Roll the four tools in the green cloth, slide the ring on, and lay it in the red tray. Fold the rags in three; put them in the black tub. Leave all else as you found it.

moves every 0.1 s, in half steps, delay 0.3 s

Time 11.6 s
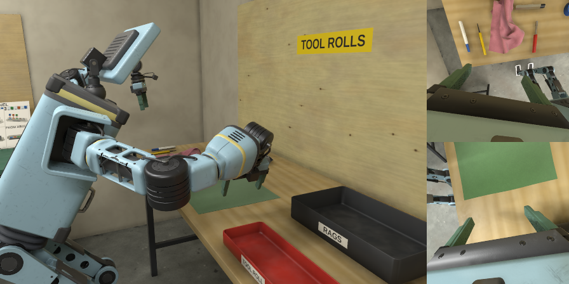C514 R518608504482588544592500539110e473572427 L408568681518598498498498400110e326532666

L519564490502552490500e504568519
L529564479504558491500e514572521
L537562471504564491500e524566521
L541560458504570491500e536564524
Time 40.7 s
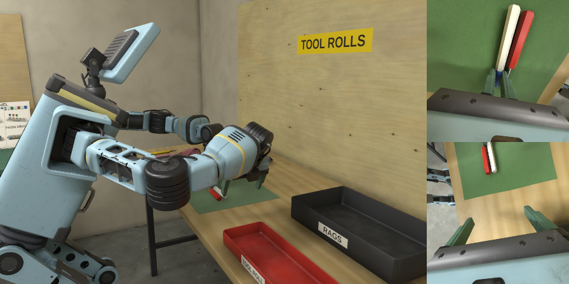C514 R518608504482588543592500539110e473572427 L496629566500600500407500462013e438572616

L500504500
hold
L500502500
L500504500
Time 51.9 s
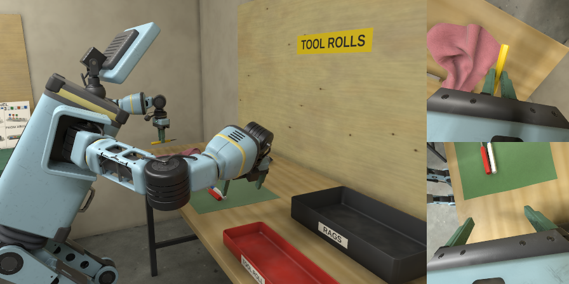C514 R518608504482588543592500539110e473571427 L428611690500600500439500579014e352564678

L543482413500476500500
L544486407498476500500
L547486403498476500500
L547488403500474500500e567494493
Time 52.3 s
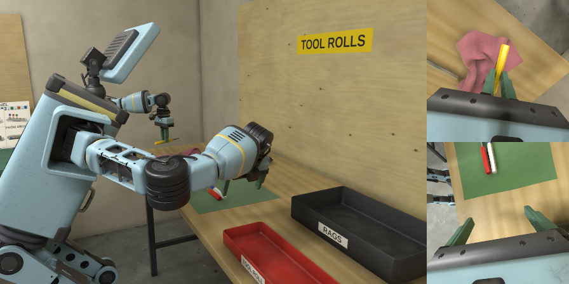C514 R518608504482588543592500539110e473572427 L435608675500600500428500570014e360563679

L547488403500474500500
L547490401498474500500
L547492403498476500500
L546494405500476500500
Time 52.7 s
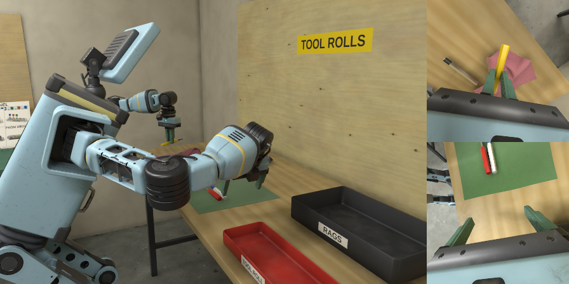C514 R518608504482588543592500539110e473572427 L446605651500600500415500553014e375563677

L543496413500476500500e577494471
L542498417500478500500e572490468
L541500419498478500500
L541500419498478500500
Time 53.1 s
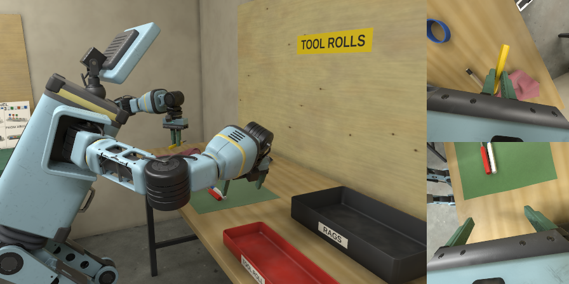C514 R518608504482588543592500539110e473572427 L455603633500600500408500539014e392562671

L542506415500478500500
L545504411500476500500
L545506409500474500500e571496441
L548508408500474498500e568494437
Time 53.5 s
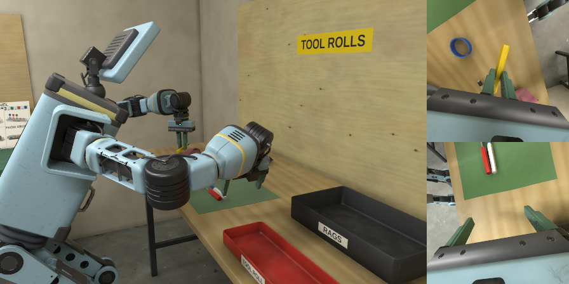C514 R517609504482588543592500539110e473571427 L465603613500600500402500521014e408562662

L548508406500474498500e566496430
L548508406498474500500
L548510408498474500500
L547512412500474500500
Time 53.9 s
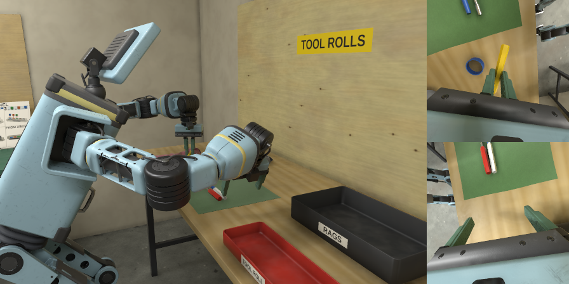C514 R518608504482588543592500539110e473572427 L475605593500600500400500502014e423561648

L544512415500476498500
L541512419500478498500
L538514426500478500500e530498425
L534514434500480500500e523498429
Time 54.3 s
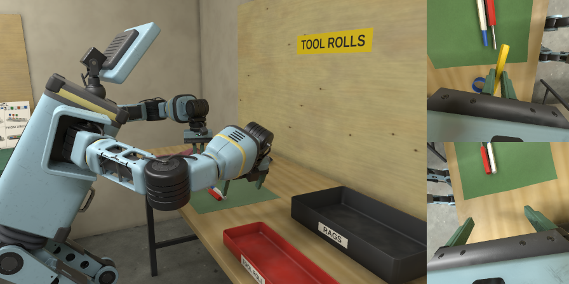C514 R518608504482588543592500539110e473572427 L484607575499600500401499485014e434562630

L531512441500484498500e517500436
L525514450498486498500
L520516461500488500500
L516514473500492500500
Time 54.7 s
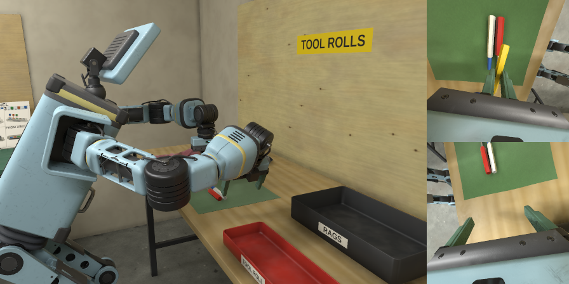C514 R518608504482588543592500539110e473571427 L492610560500600500405500470014e440562614

L510518482500494500500
L507522487
L505524487500498500500
L504526491500496498500
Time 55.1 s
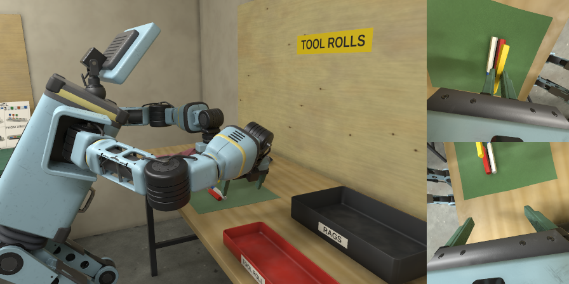C514 R518608504482588543592500539110e473572427 L496613552500600500407500462014e441564606

L504526493
L504526493500498500500
L501520494
L501512496
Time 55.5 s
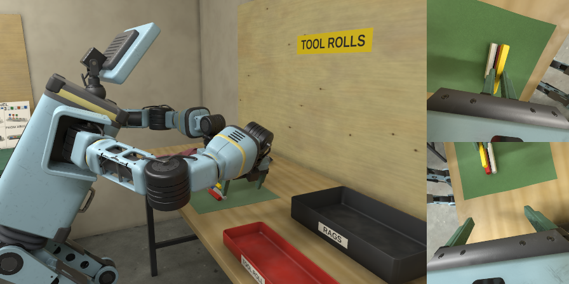C514 R518608504482588543592500539110e473572427 L497619550501600500409501460014e441567603

L500506500
L500502500
hold
hold
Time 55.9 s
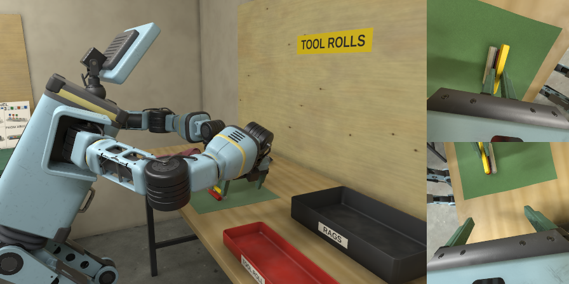C514 R518608504482588543592500539110e473572427 L497622549500600500409500459014e441569602

L500504500
L500508500
L500510500500498500500
L500508500
hold
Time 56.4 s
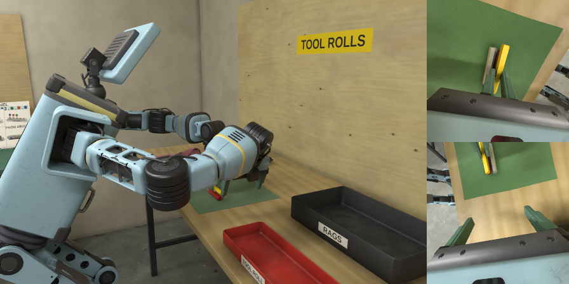C514 R518608504482588543592500539110e473572427 L497623549500600500409500459014e441569602

L500502500
hold
hold
hold
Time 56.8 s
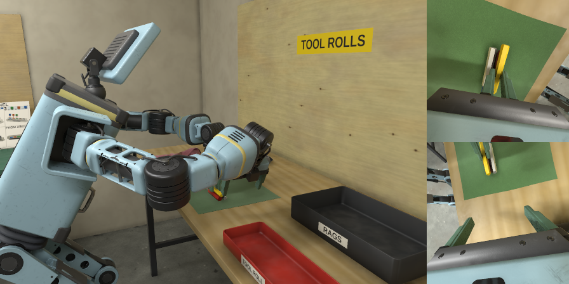C514 R518608504482588543592500539110e473572427 L497625549500600500409500458014e441570602

L500500500
L500502500
hold
L500504500
hold
L500504500
hold
L500500500
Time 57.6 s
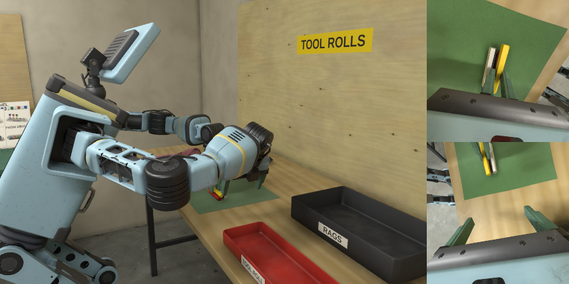C514 R518608504482588543592500539110e473572427 L497625549500600500409500458014e441570601

hold
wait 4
L500500500500500500510
L500500500500502502508
hold
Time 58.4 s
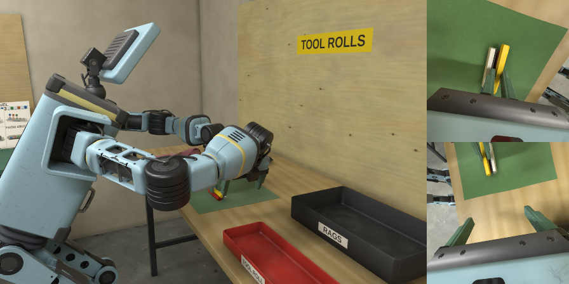C514 R518608504482588543592500539110e473572427 L497625549500600500409500458014e441571602

hold
hold
hold
hold
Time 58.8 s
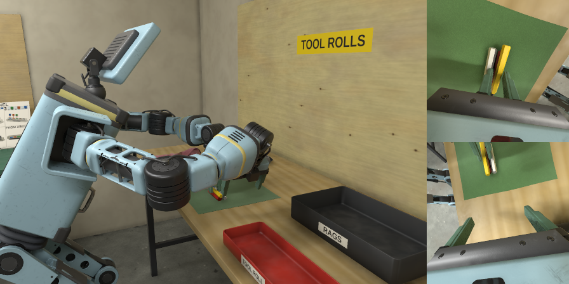C514 R518608504482588543592500539110e473572427 L497625549500600500409500459022e441571601

L500496500
L500490500
L500482502
L500476502
L500472502
L499472506
L497470516
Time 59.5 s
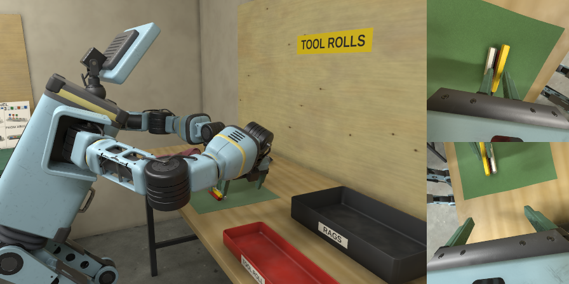C514 R518608504482588543592500539110e473572427 L497623549500600500409500459022e441569602

L494468529
L491468553
L487470571
L486478579e483486574
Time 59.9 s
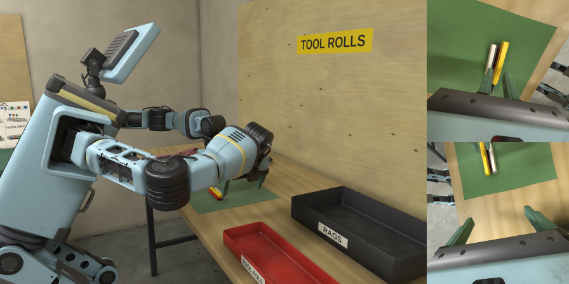C514 R518608504482588544592500539110e473572427 L497616551500600500409500459022e441566605

L485486583
L484490587
L481492592500502500503
L480494598
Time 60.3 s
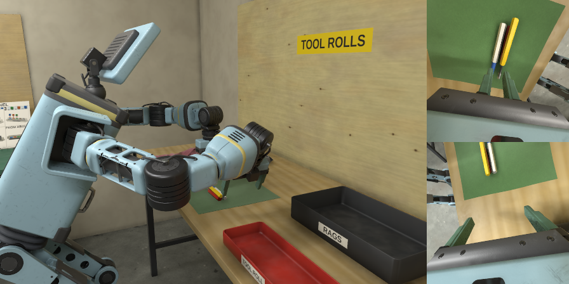C514 R518608504482588544592500539110e473572427 L494610566500600500409500459022e438563621

L480494604
L480494608502502500500e454494574
L480496608502504500500e453492568
L478496608500504502500e452496562
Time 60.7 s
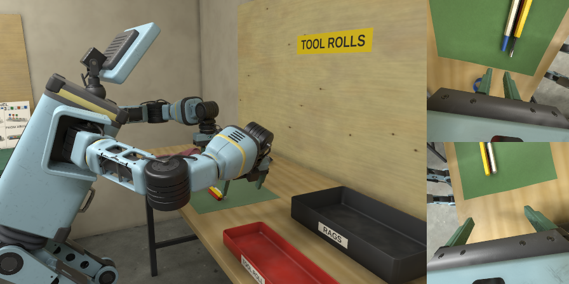C514 R518608504482588544592500539110e473572427 L490608590500600500408500460025e430564638

L478496608500504502500e449498559
L478496606500504500500
L479498602500504500503
L480496596
